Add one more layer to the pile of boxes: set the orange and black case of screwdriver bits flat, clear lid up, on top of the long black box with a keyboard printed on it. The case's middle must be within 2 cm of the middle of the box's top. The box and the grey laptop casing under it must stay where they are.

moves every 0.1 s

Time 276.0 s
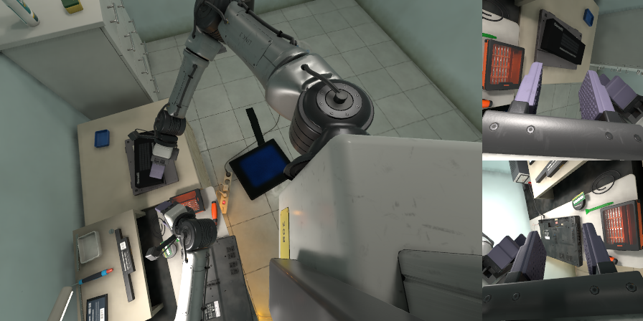C569 R428658299464558427477571567047e488574374 L439658267426558534476430567046e472641170

R500527500e500526500 L501527500e501524500
R500528500e500527499 L501528500e501524499
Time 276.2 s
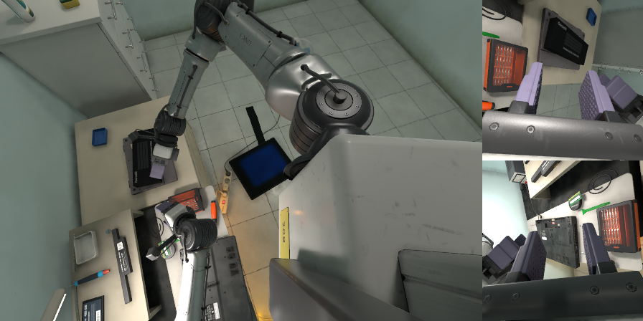C569 R428659299464558427477571567047e488575374 L439659267426558534476430567046e472641170

R501526499e500526500 L500527500e501523500
R500522499e500522500 L500522500e500522500
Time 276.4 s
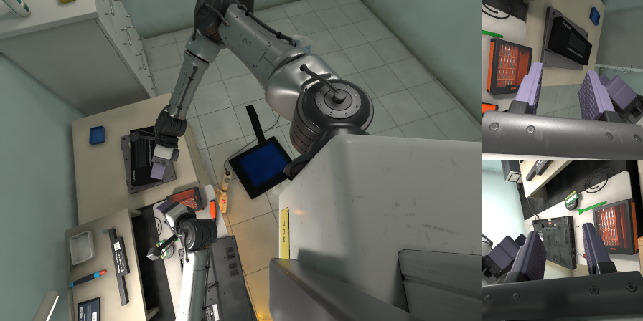C569 R428659299464558427477571567047e488575374 L439659267426558534476430567046e472641170

R500520500e500521500 L500520500e500522500
R500521501e500521500 L500521500e500522500
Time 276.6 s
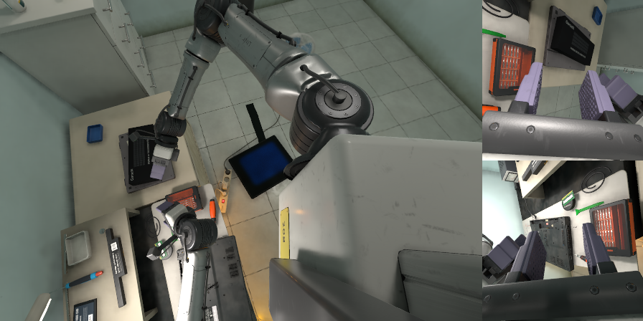C569 R428659299464558427477571567047e488575374 L439659267426558535476430567046e472641170

R500523501e500523500 L500523500e500522500
R500522500e500522500 L500522500e500522500
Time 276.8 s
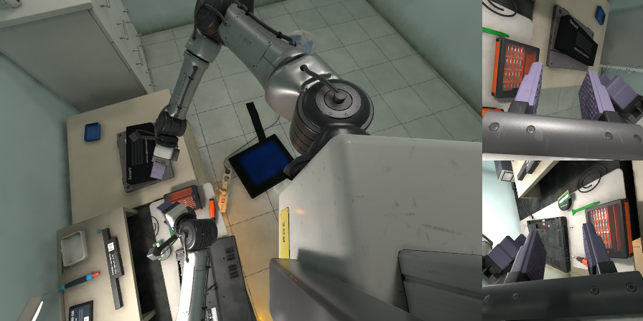C569 R428659299464558427477571567047e488575374 L439659267426558534476430567046e472641170

R500522499e500522500 L500522500e500522500
R500521500e500521500 L500521500e500522500
